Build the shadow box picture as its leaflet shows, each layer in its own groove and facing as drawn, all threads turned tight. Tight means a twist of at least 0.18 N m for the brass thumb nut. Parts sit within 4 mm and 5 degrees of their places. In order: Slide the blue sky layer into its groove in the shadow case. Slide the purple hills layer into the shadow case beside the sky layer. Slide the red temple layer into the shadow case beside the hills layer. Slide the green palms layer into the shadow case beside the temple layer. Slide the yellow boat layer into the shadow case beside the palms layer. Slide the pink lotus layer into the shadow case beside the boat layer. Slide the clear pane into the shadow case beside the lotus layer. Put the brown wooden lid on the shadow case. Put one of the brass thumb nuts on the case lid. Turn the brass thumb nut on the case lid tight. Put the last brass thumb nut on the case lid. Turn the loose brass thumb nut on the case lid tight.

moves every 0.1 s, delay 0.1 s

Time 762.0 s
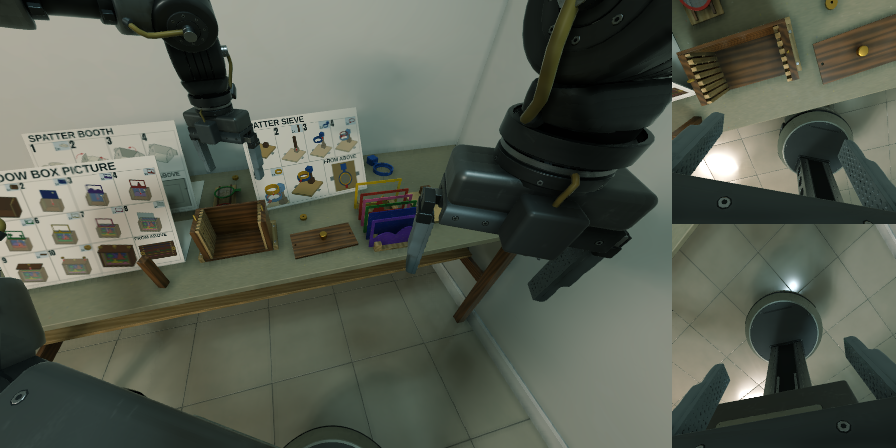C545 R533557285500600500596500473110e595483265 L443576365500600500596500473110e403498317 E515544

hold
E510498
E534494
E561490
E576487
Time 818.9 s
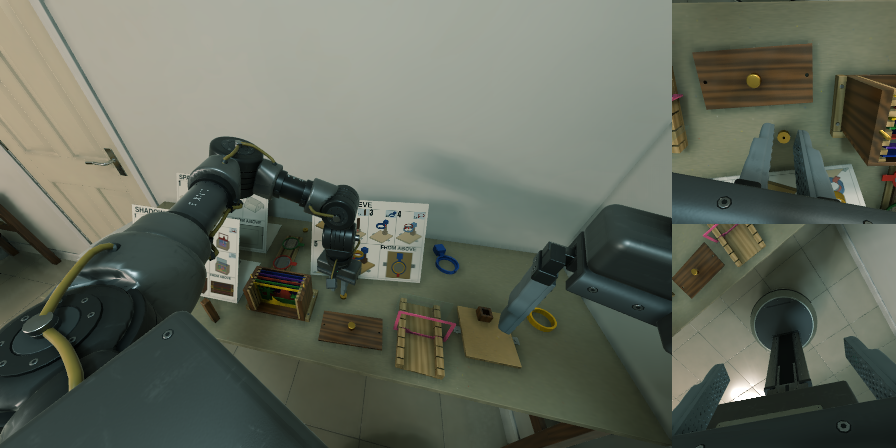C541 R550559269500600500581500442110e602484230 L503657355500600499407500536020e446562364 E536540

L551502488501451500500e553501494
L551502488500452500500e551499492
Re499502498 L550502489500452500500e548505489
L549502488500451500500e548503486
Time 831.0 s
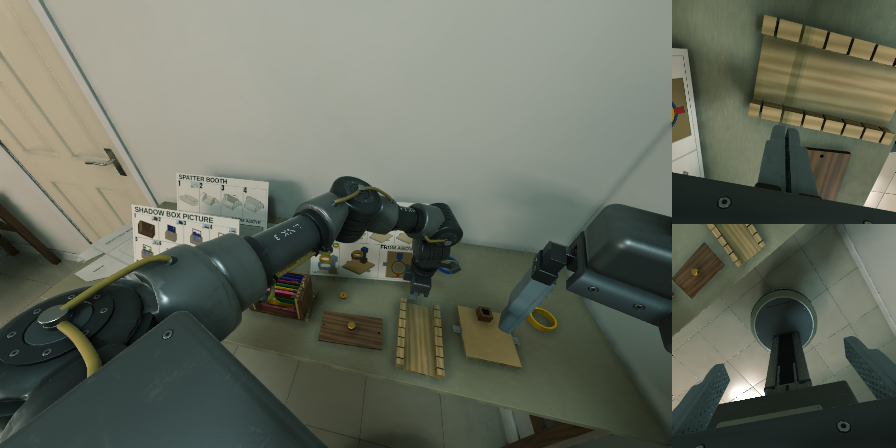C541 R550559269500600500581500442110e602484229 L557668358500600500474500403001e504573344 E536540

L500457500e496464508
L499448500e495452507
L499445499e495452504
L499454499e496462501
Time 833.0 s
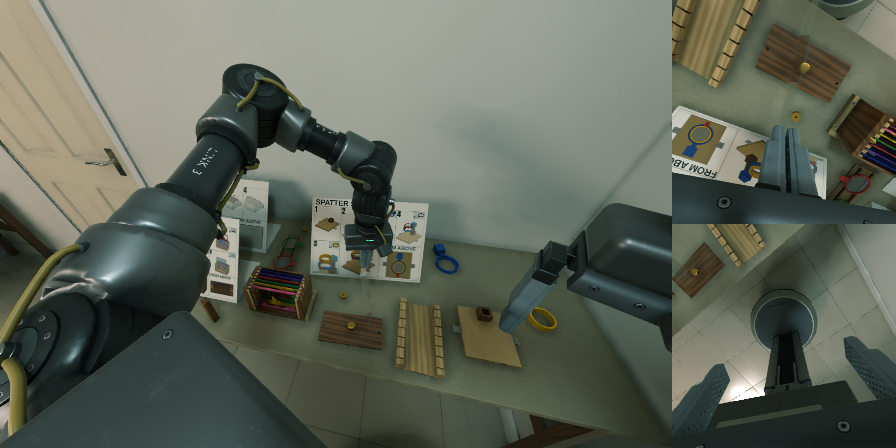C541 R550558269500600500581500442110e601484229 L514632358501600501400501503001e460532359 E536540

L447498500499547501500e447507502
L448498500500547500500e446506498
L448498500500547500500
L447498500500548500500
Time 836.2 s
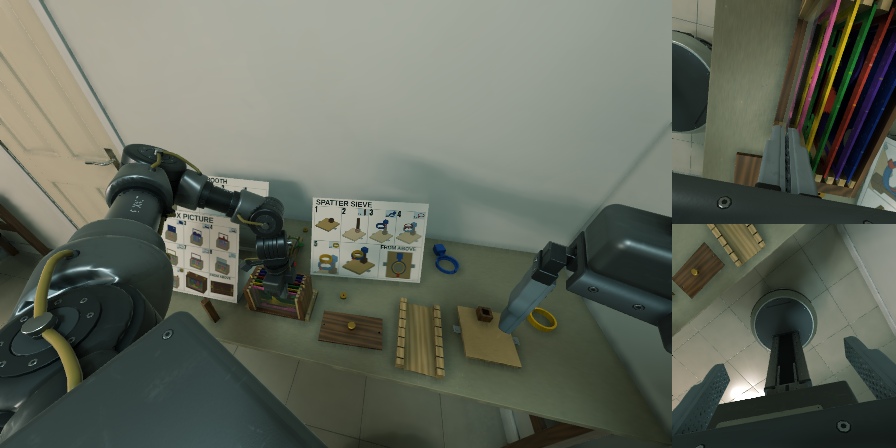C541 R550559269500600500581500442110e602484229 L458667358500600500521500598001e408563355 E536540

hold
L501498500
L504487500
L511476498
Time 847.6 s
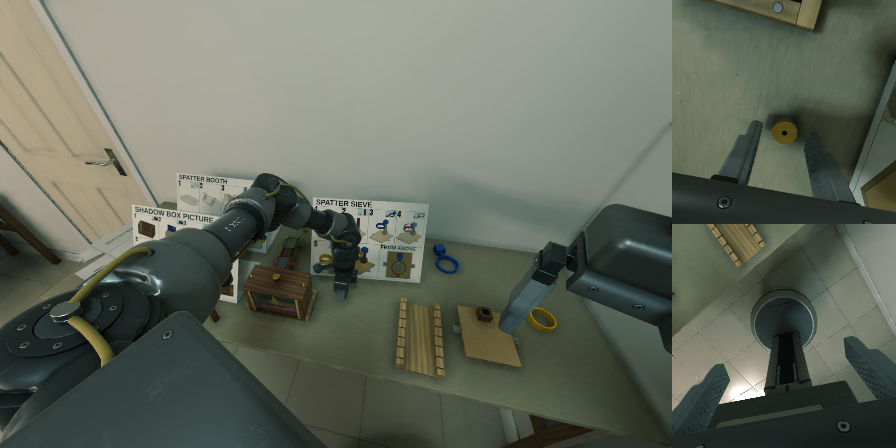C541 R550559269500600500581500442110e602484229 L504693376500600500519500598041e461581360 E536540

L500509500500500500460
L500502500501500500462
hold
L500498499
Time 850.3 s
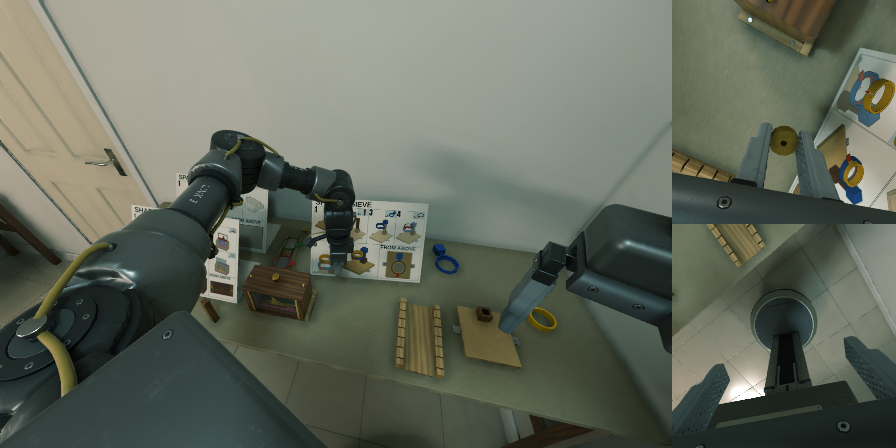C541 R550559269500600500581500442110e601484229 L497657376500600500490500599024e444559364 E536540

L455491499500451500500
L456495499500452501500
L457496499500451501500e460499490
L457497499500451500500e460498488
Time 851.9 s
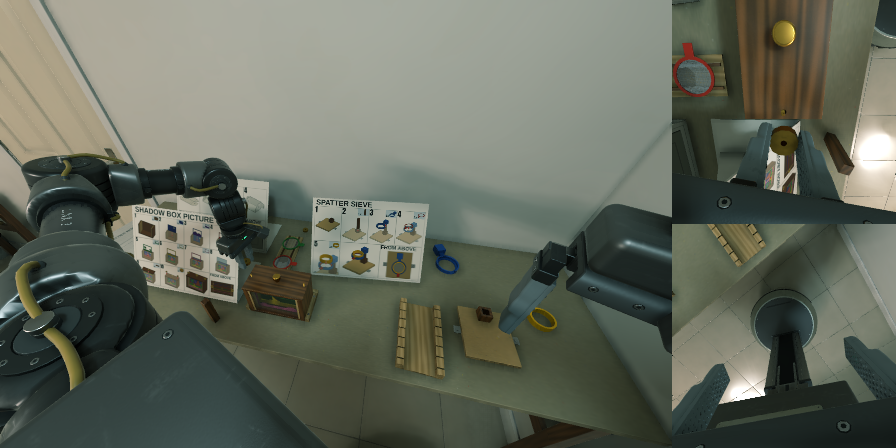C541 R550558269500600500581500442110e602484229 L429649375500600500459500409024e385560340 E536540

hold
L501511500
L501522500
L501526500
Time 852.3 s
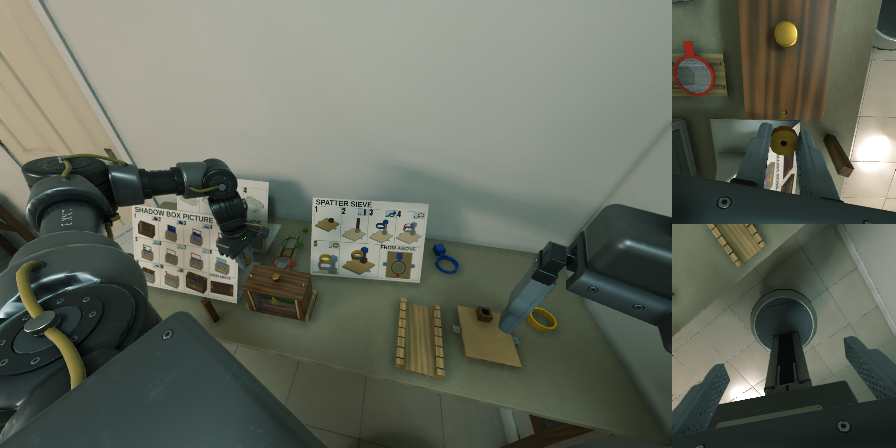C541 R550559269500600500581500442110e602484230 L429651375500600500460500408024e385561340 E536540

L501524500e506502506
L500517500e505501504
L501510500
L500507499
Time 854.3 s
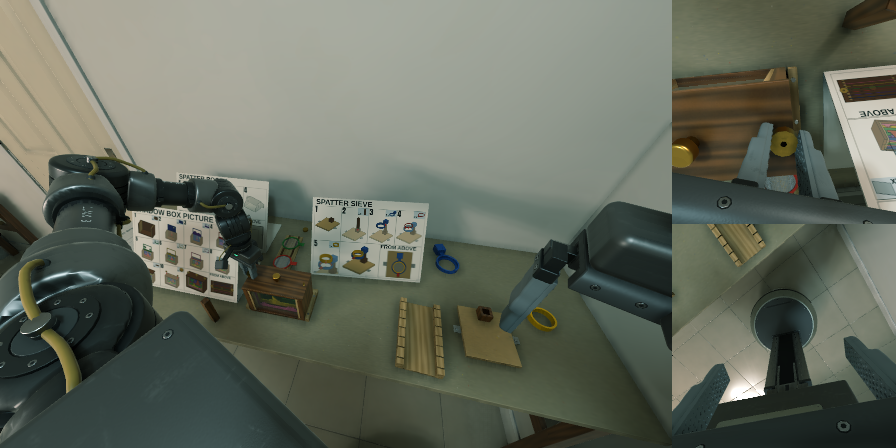C541 R550558269500600500581500442110e602484229 L429663375500600500420500559022e389561343 E536540

L501501500499553500500
L501501500500554500500
L501501500500554499500
L502501500499553499500
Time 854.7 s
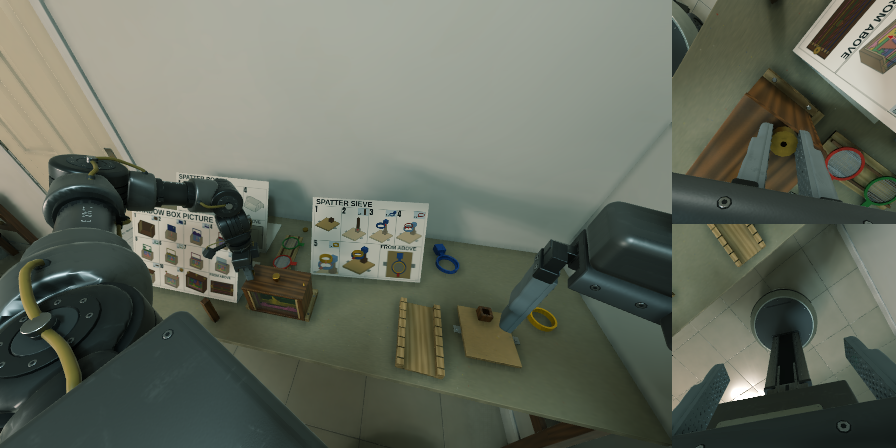C541 R550558269500600500581500442110e602484229 L429663375500600500485500599022e389561343 E536540

L502501500500550500500e502496502
L502501500500531500500
L502501499499512500500
hold
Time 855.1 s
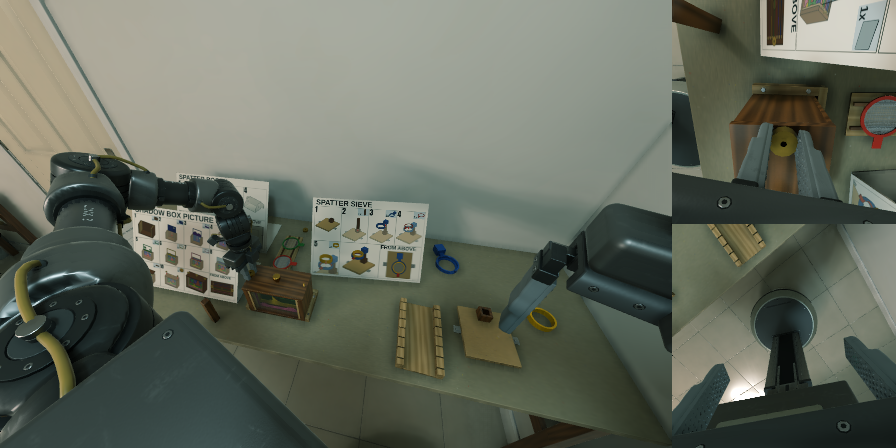C541 R550558269500600500581500442110e602484229 L429664375500600500540500592022e389561344 E536540

hold
hold
L502500499500478500513
L502499499500456500500
L502499500500446499500
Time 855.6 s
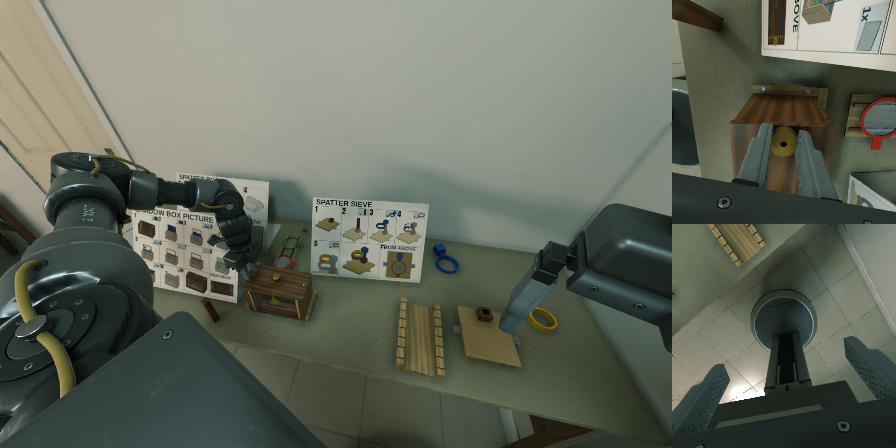C541 R550558269500600500581500442110e602484229 L429664375499600500530500595022e389561343 E536540

L501499500500446500500
L500499500500446500500
L500500499500446500500
L500500499500446500500e500498501
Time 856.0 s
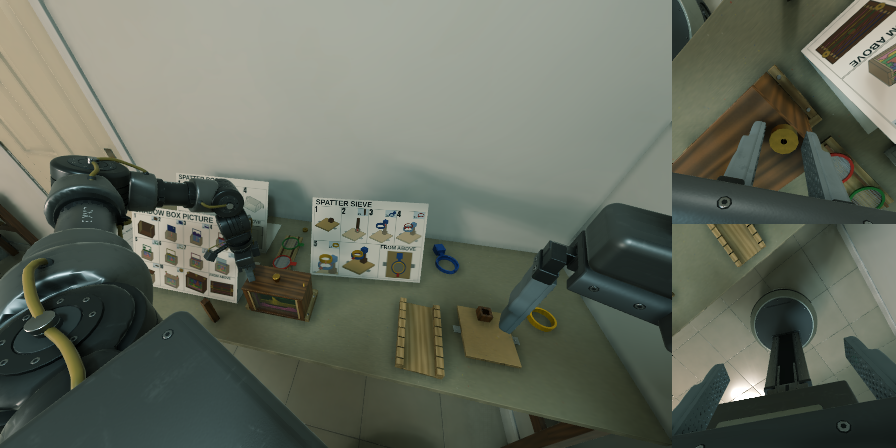C541 R550558269500600500581500442110e602484229 L429663375500600500453500588035e388562343 E536540

L500500500500446500500
L500499501500446500500
L499500500500447500500
L500500500500447500500
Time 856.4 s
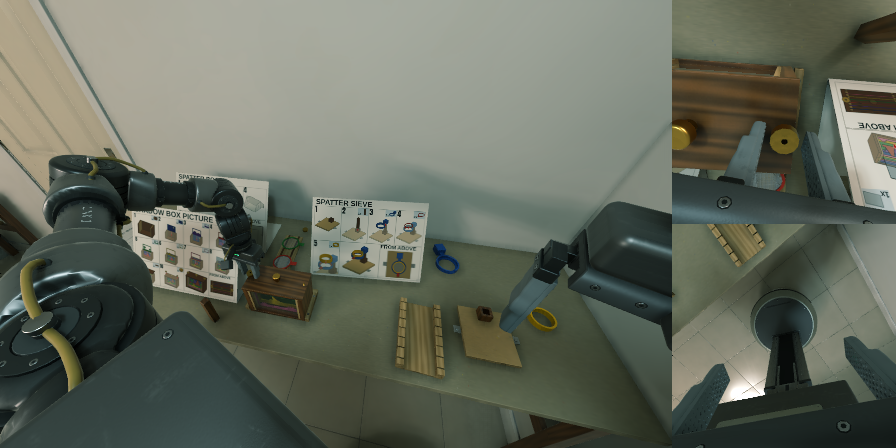C541 R550558269500600500581500442110e602484229 L429663375500600500403500526035e388562343 E536540

L500500499500446501500
L500500499500446501500
L501499500500446500500
L501499500500446500500e500499500
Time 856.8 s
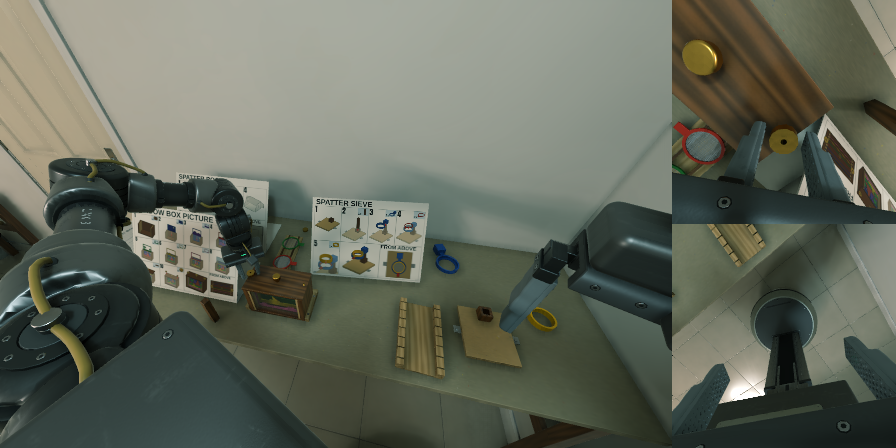C541 R550558269500600500581500442110e602484229 L429663375500600500414500449035e388563343 E536540

L500500500500446500500
L500500500500446500500
L500500499500446500500
L500500500500447500500
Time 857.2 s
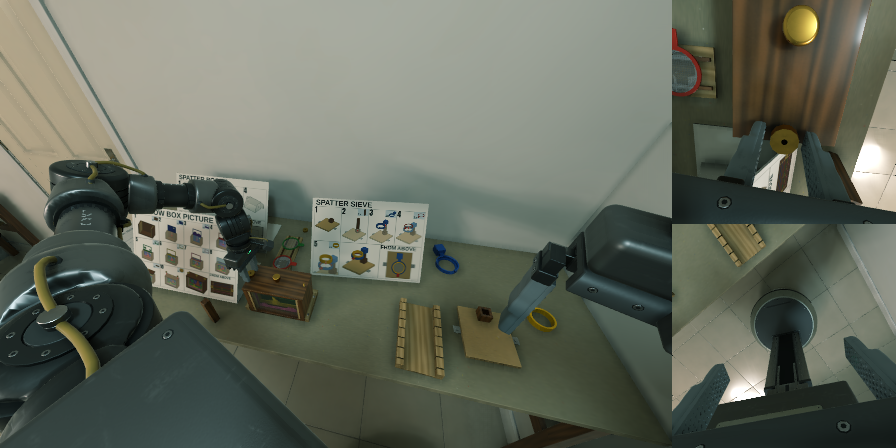C541 R550559269500600500581500442110e602484229 L429664375500600500478500402035e388564342 E536540

L500500500500446500500
L500500500500446500500e501497502
L500500499500454500464
L501499500500491500500
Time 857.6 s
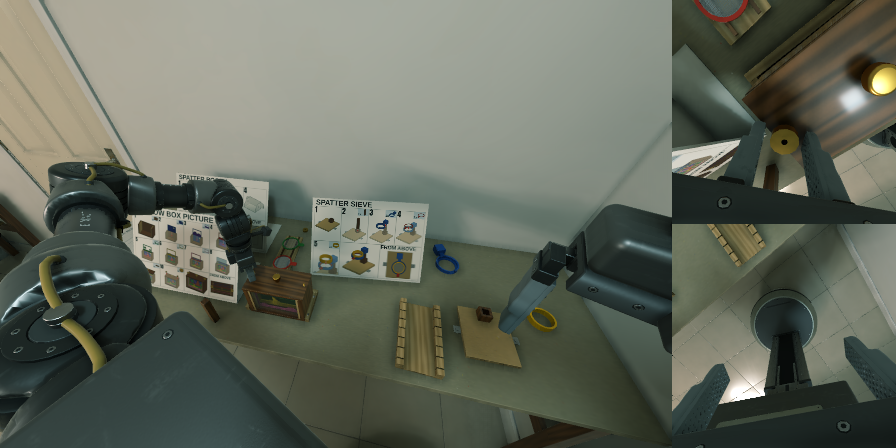C541 R550558269500600500581500442110e602484229 L429664375500600500555500416035e388564342 E536540

L500500499500531500500
L500500500500550500500
L500500500500554500500
L500500500500554500500
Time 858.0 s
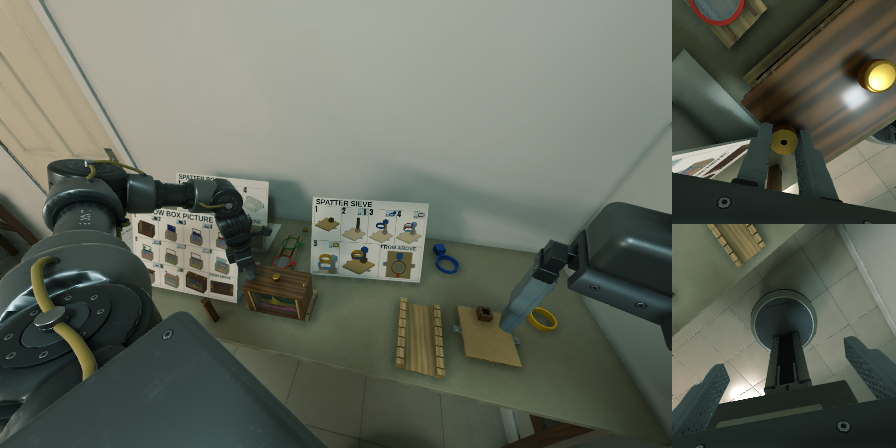C541 R550558269500600500581500442110e602484229 L429663375500600500533500406023e388563342 E536540

L500500500500554500500
L500500500500553500500
L500500500500553500500
L500500500500554500500e502497502
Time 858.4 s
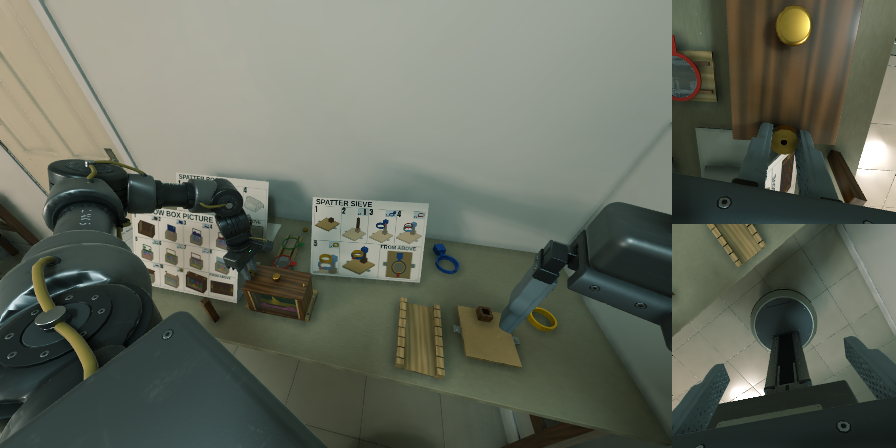C541 R550558269500600500581500442110e602484229 L429663375500600500455500411022e388563342 E536540

L500500500500554500500
L500500500500554500500
L500500500500554500500
L500500500500554500500
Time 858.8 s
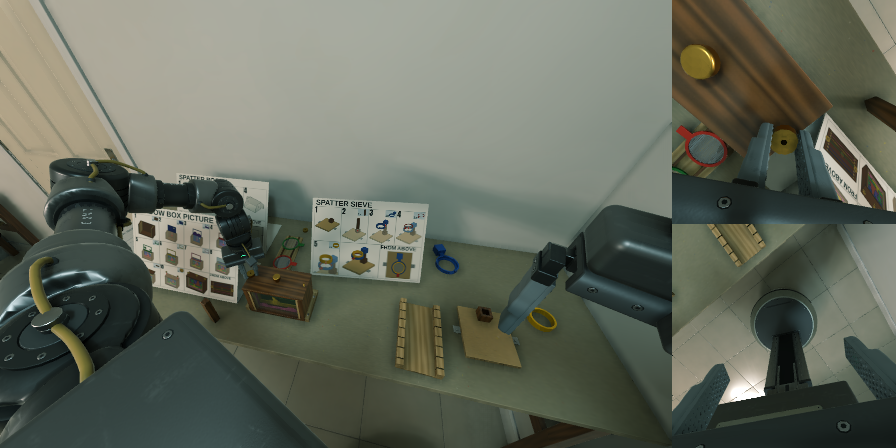C541 R550559269500600500581500442110e602484230 L429664375500600500404500470022e388563343 E536540

L500500500500554500500
L500500500500554500500e502495503
L500500500500554500500
L500500500500554500500
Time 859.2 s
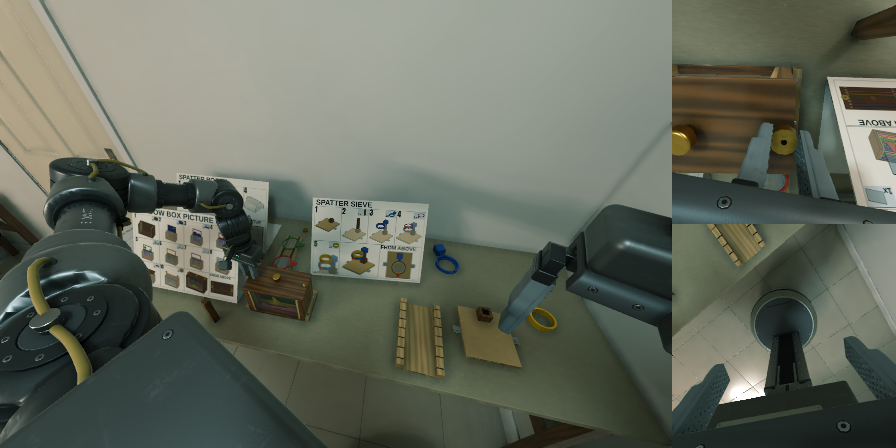C541 R550558269500600500581500442110e602484229 L429664375500600500413500549022e389562343 E536540

L500500500500554500500
L500500500500553500500
L500500500500554500500
L500500500500554500500
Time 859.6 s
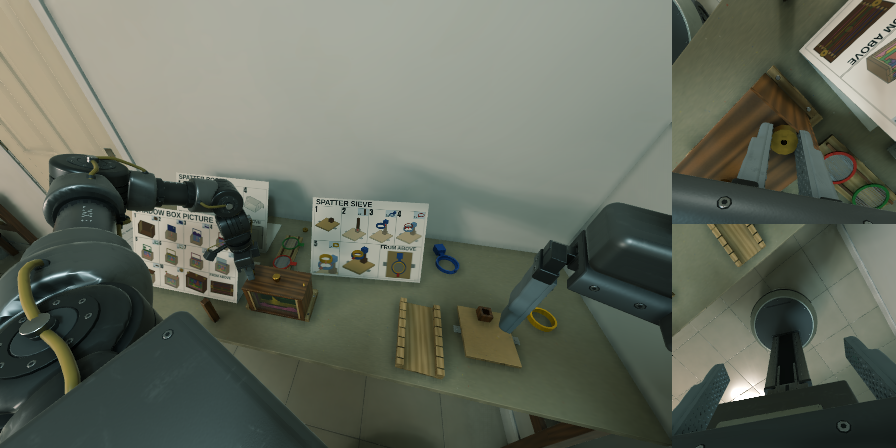C541 R550558269500600500581500442110e602484229 L429663375500600500475500597022e389561343 E536540

L500500500500549500500
L500500500500531500500
L500500500500512500500
hold
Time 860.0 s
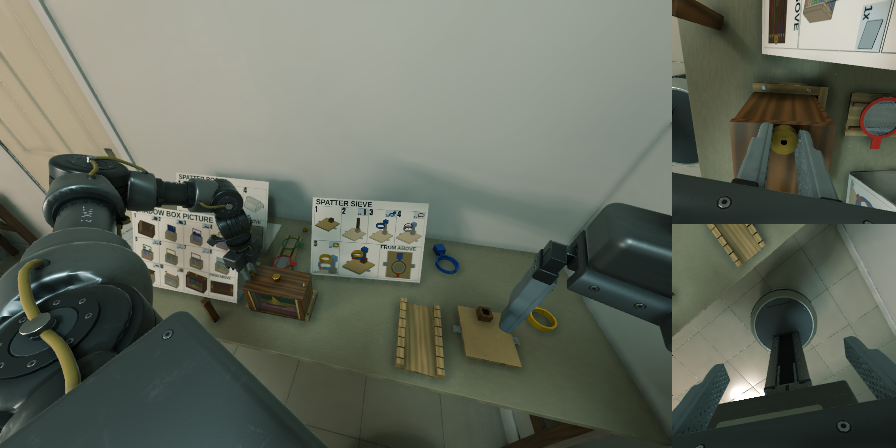C541 R550558269500600500581500442110e602484229 L429663375500600500540500592022e389561343 E536540

hold
hold
L500500500500477500513
L500500500500455500500e501497502
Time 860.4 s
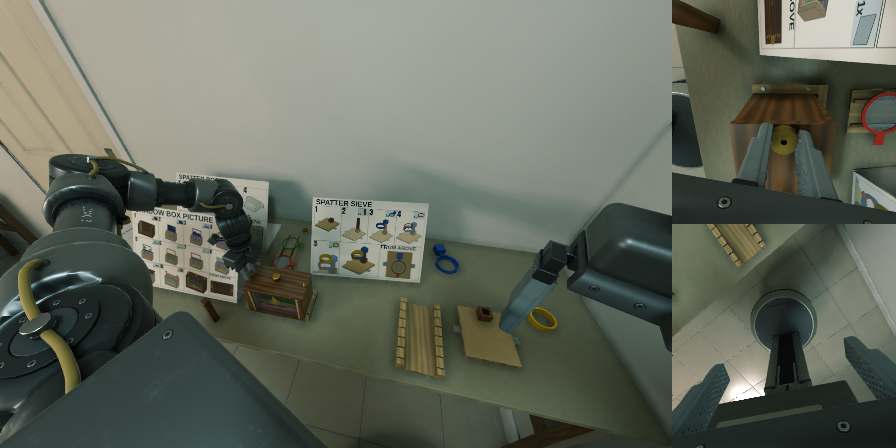C541 R550558269500600500581500442110e602484229 L429663375500600500538500592022e389561343 E536540

L500500500500447500500
L501500500500447500500
L500500499500446500500
L500500500500446500500
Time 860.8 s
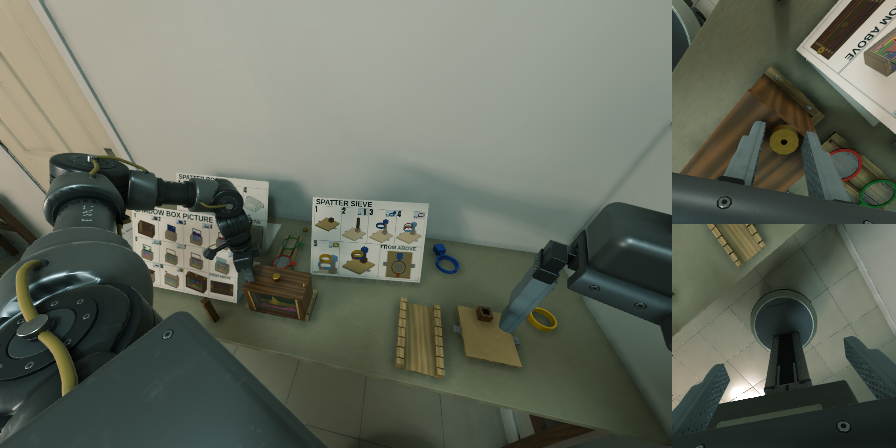C541 R550558269500600500581500442110e602484229 L429663375500600500462500593035e389561343 E536540

L500500500500446500500
L500500500500446500500
L500500500500446500500
L500500500500446500500
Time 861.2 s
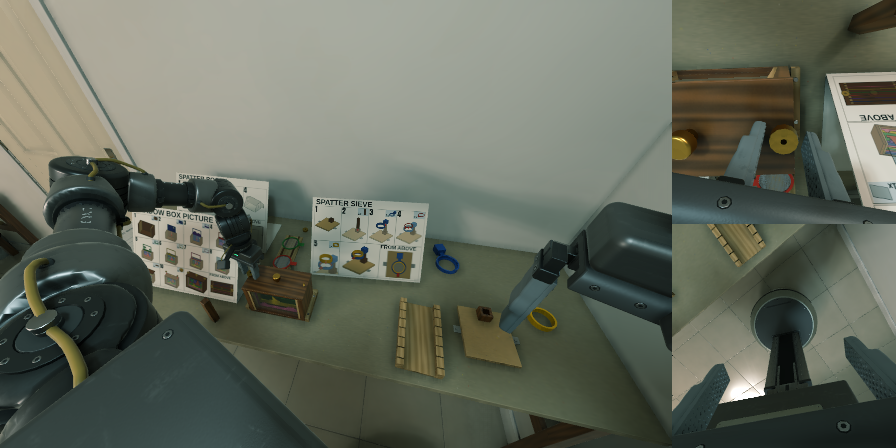C541 R550558269500600500581500442110e602484229 L429663375500600500407500536035e388562343 E536540

L500499499500446500500e501498502
L500499499500446501500
L501499500500446500500
L500500500500446500500
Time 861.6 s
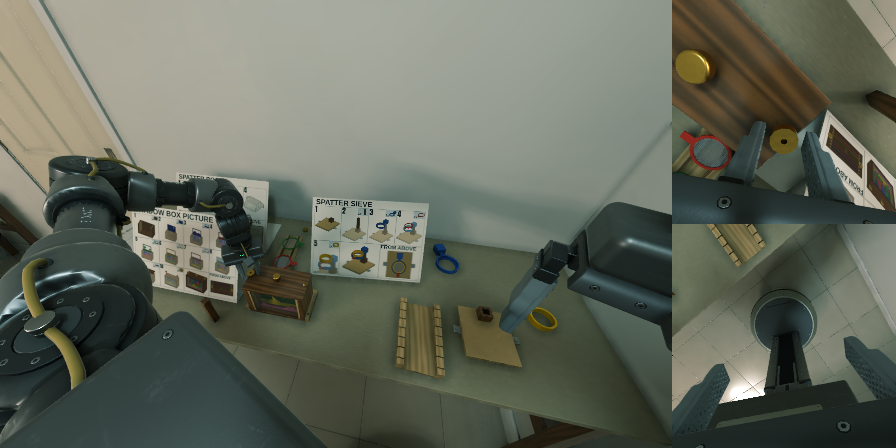C541 R550558269500600500581500442110e602484229 L429663375500600500409500458035e388562343 E536540

L500500500500446500500
L500500500500446500500
L500500499500446500500
L500500500500446500500
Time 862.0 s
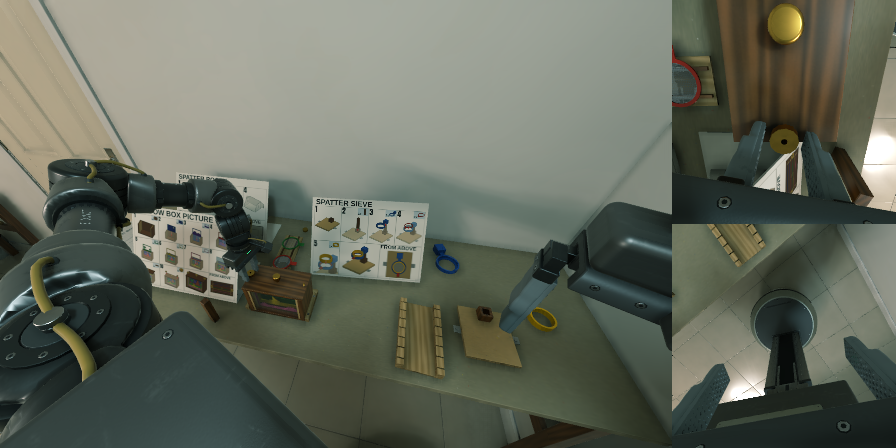C541 R550558269500600500581500442110e602484229 L429663375500600500468500405035e388563342 E536540

L500500500500447500500
L500500500500446500500e501499501
L501500500500446500500
L501500500500454500464
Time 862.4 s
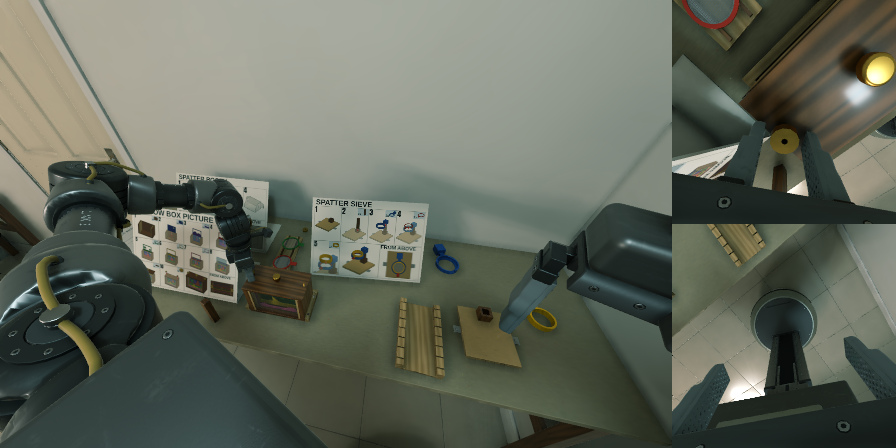C541 R550559269500600500581500442110e602484229 L429664375500600500546500411035e388564342 E536540

L500500499500491500500
L500499499500531500500
L500499500500550500500
L500499500500553500500
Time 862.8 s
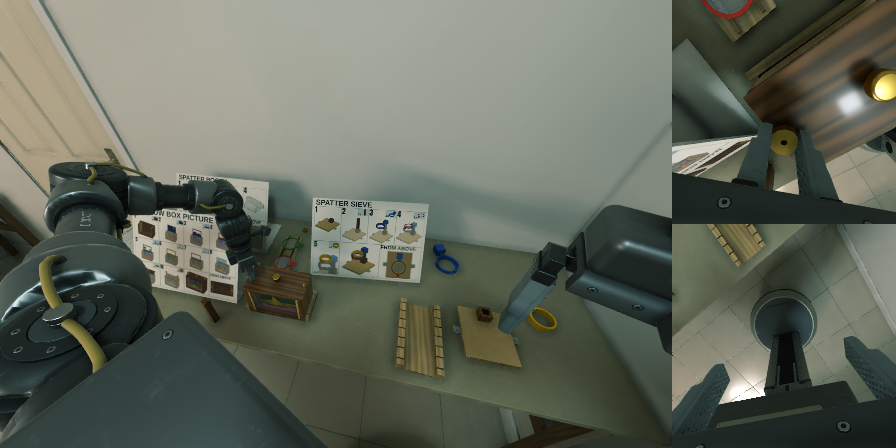C541 R550559269500600500581500442110e602484229 L429664375500600500543500409023e388564342 E536540

L500499500500554500500e502495503
L500499500500554500500
L500499500500554500500
L500499499500554500500
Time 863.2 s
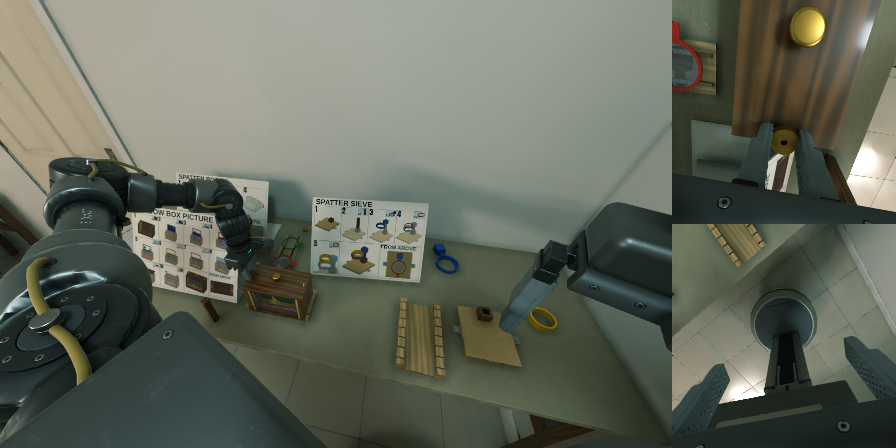C541 R550558269500600500581500442110e602484229 L429663375500600500464500407022e388563343 E536540

L500499499500554500500
L500499499500553500500
L500499499500554500500
L500499499500554500500
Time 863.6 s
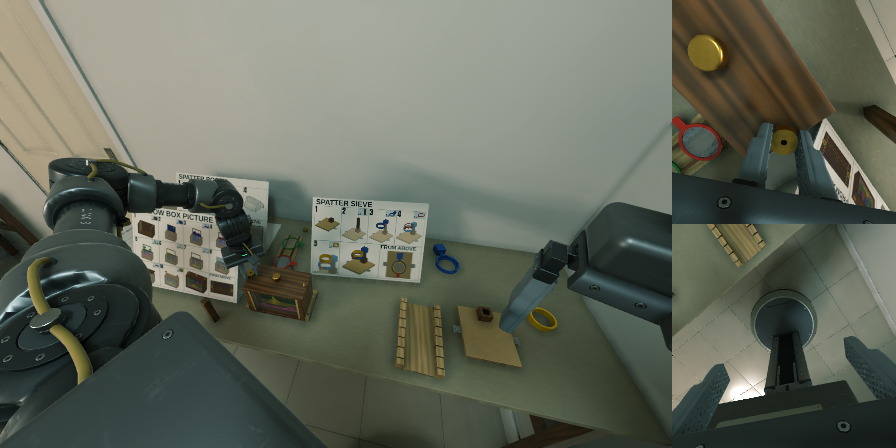C541 R550558269500600500581500442110e602484229 L429664375500600500408500461022e388563342 E536540

L500499500500554500500
L500499500500554500500e502497502
L500499500500554500500
L500499500500554500500
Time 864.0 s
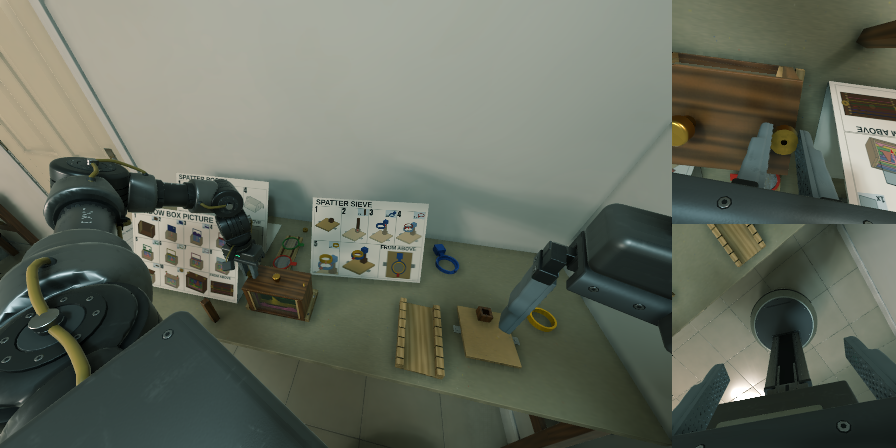C541 R550559269500600500581500442110e602484229 L429664375500600500408500540022e388563343 E536540

L500499500500554500500
L500499500500554500500
L500499500500554500500
L500499499500554500500e502496503
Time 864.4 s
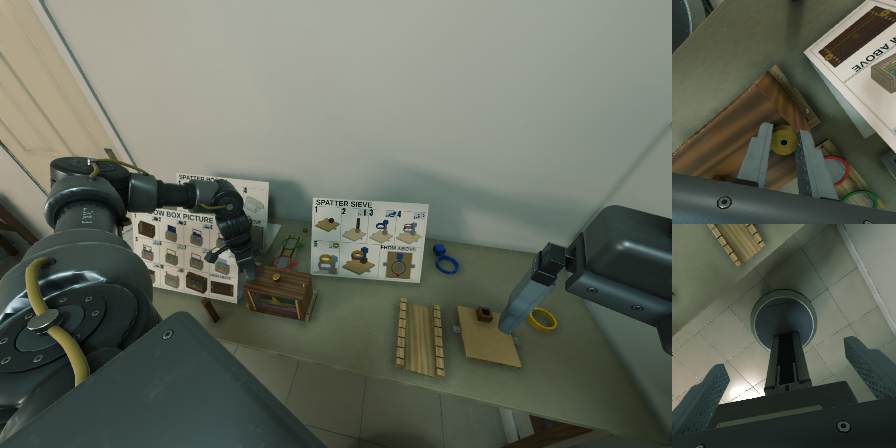C541 R550559269500600500581500442110e602484229 L429664375500600500456500590022e388562343 E536540

L500499499500553500500
L500499500500550500500
L500499500500532500500
hold
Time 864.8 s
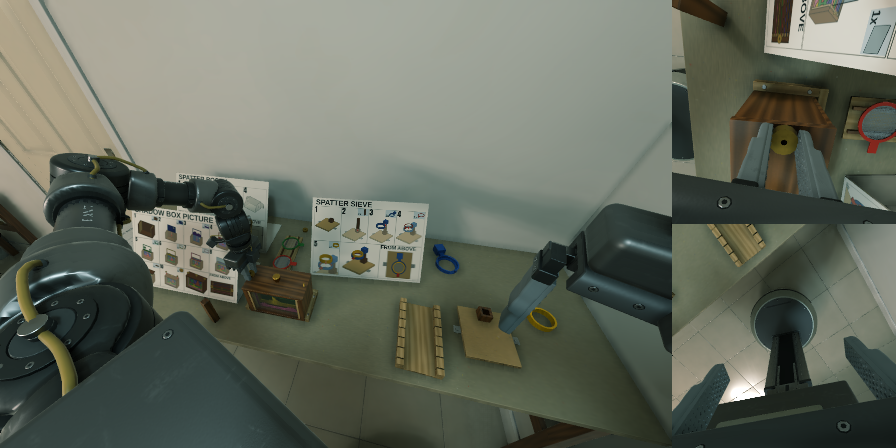C541 R550558269500600500581500442110e602484229 L429664375500600500538500592022e389561343 E536540

hold
hold
hold
hold
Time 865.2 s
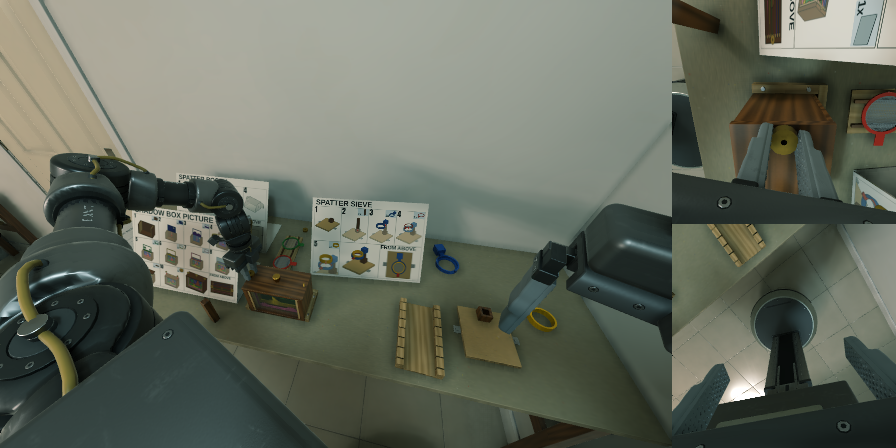C541 R550558269500600500581500442110e602484229 L429664375500600500542500591022e389561343 E536540

hold
hold
hold
hold
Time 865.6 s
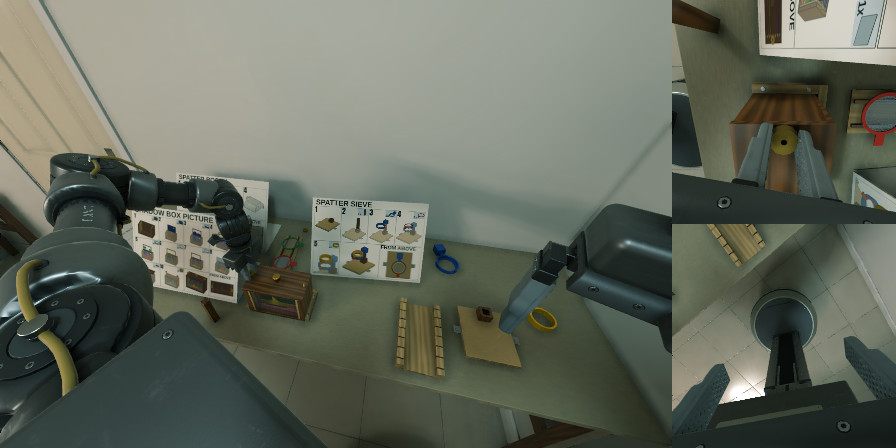C541 R550558269500600500581500442110e602484229 L429664375500600500542500591022e389561343 E536540

L500498500500478500513
L500498500500455500500
L500498499500446500500
L500498499500446500500
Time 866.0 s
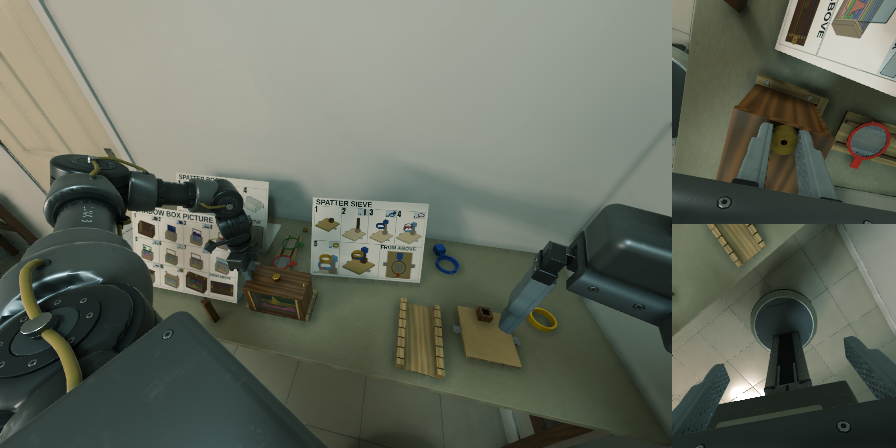C541 R550558269500600500581500442110e602484229 L429664375500600500500500600029e389562343 E536540

L500500499500446500500
L500500500500446500500e501498502
L500500500500446500500
L501500500500446500500
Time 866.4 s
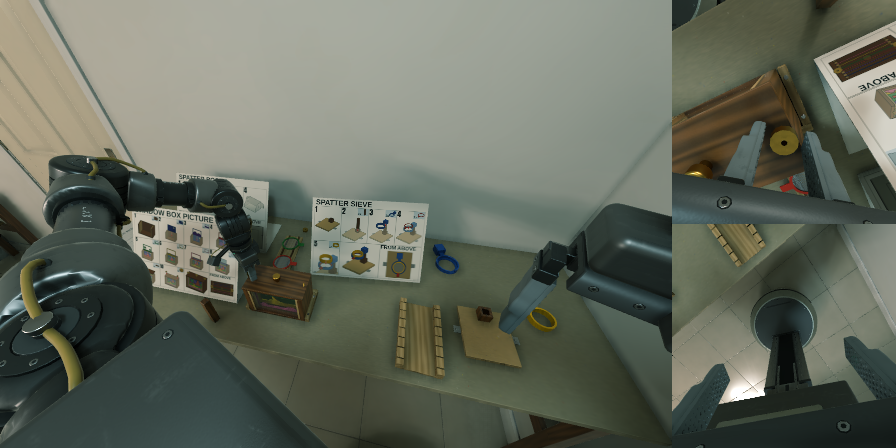C541 R550558269500600500581500442110e602484229 L429663375500600500428500570035e388562343 E536540

L500500499500446500500
L500500500500446500500
L500500500500446500500
L500500500500446500500
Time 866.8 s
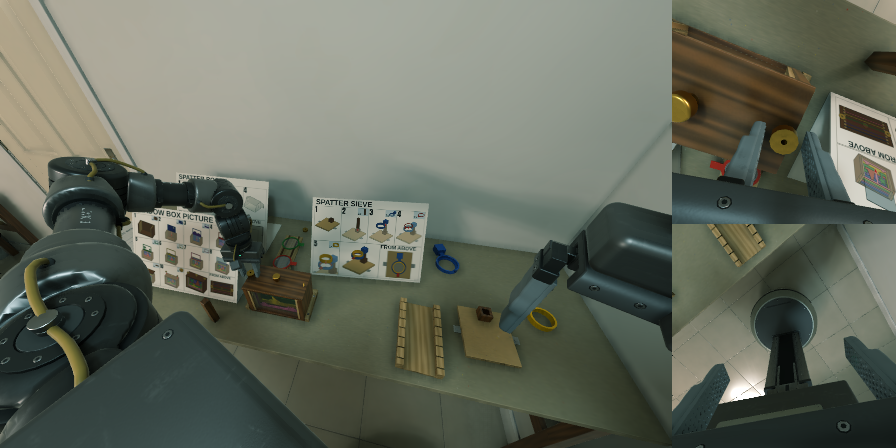C541 R550558269500600500581500442110e602484229 L429663375500600500400500496035e388562343 E536540

L500499500500447500500
L500500499500446500500
L500500499500446500500e501499501
L500500500499446500500
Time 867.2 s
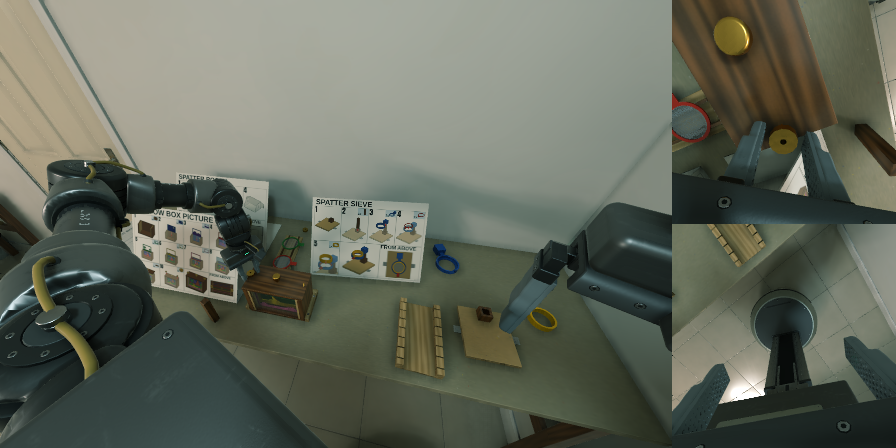C541 R550558269500600500581500442110e602484229 L429664375500600500434500425035e388563342 E536540

L501499501500447500500
L500500499500446501500
L500500499500446500500
L500500500500446500500
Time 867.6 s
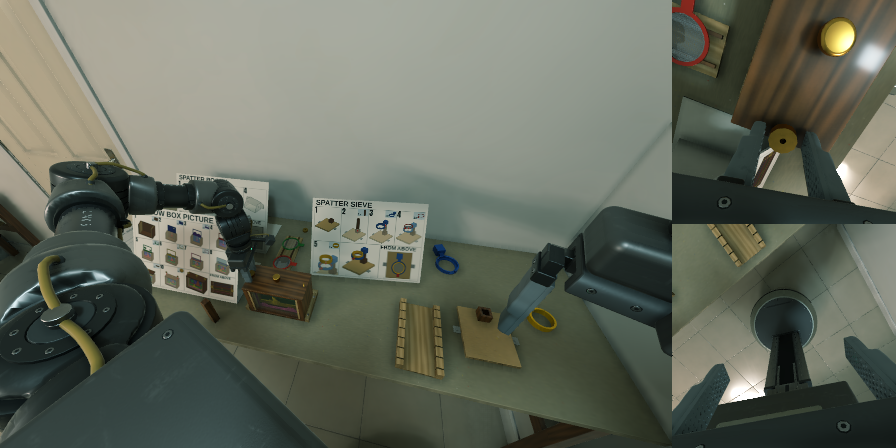C541 R550559269500600500581500442110e602484230 L429664375500600500508500400035e388564342 E536540

L500500500500446500500
L500499500500454500464e501497502
L500500500500491500500
L501499500500531500500
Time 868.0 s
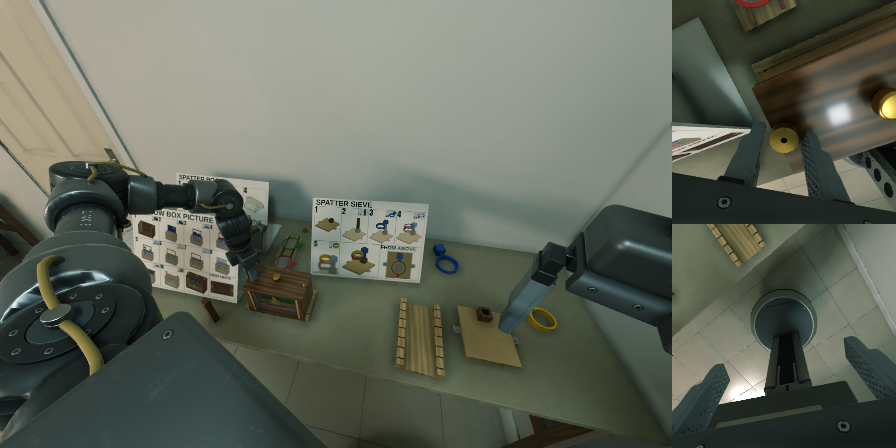C541 R550558269500600500581500442110e602484229 L429663375500600500569500427035e388564342 E536540

L500500499500550500500
L500500499500554500500
L500500499500554500500
L500500500500554500500
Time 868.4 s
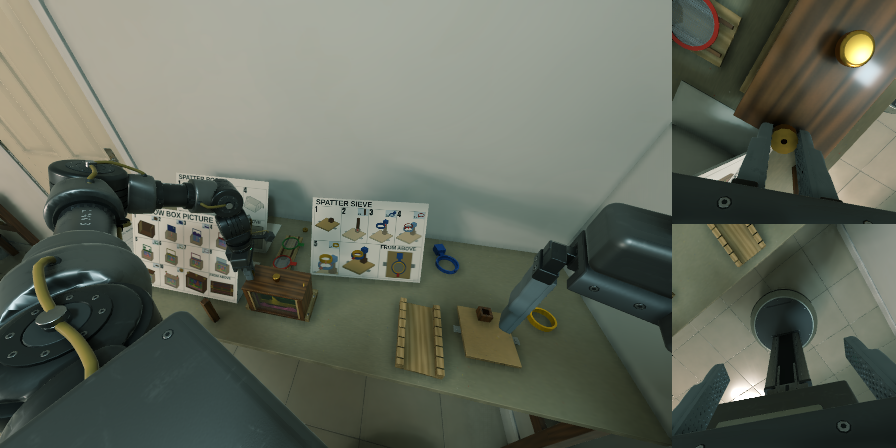C541 R550558269500600500581500442110e602484229 L429663375500600500503500400022e388563342 E536540

L500500500500554500500
L500500500500554500500
L500500499500553500500e502495503
L500500499499554500500
